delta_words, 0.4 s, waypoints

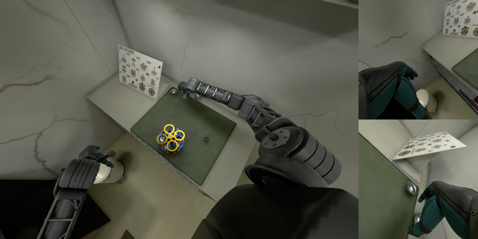R 39 749 620, 21 96 20, -71 1 71, 42, tips 15 7 124, 15 86 126, 6 44 74, -10 41 66. L -346 566 95, 0 100 0, 76 0 -64, 96, tips 15 12 123, 21 -106 124, 4 -106 125, -13 -107 122. Base. Camera 1673, 0 89 45, 100 0 0

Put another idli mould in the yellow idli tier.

R right 33 down 27 away 64 tipaway 3 cw 3 tipright 2 open 1t499500500i500500500m500500499r500500500 L right 0 tipaway 0 B500500500
